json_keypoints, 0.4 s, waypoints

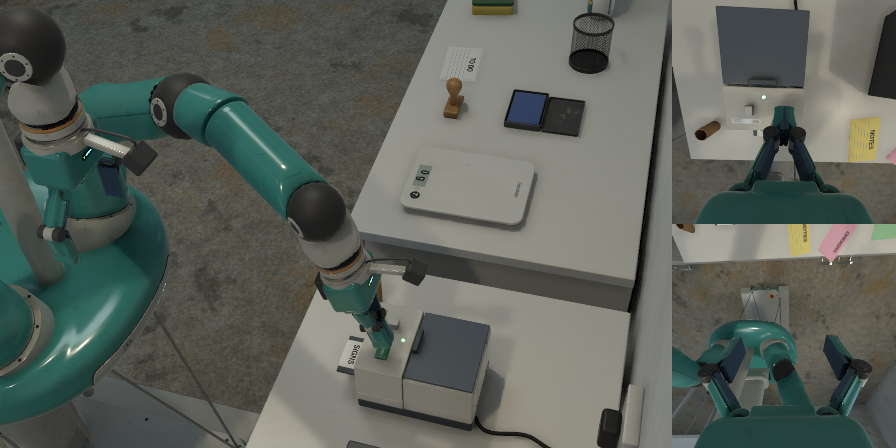R 387 -207 440, 0 0 -100, 0 -100 0, 96. L 659 -51 140, 31 0 -95, 0 -100 0, 0. Camera 911 -759 1094, -28 66 -70, 95 32 -8
{"right": {"points": [387.3, -207.0, 560.2, 387.1, -149.0, 440.2, 387.2, -265.0, 440.2]}, "left": {"points": [621.3, -50.4, 254.5, 658.6, -60.5, 140.5, 658.6, -40.5, 140.5]}}

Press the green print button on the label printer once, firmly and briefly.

{"right": {"points": [387.0, -206.9, 560.3, 386.9, -148.9, 440.3, 387.0, -264.9, 440.3]}, "left": {"points": [601.7, -50.2, 296.2, 638.7, -80.3, 182.0, 638.8, -20.3, 182.0]}}
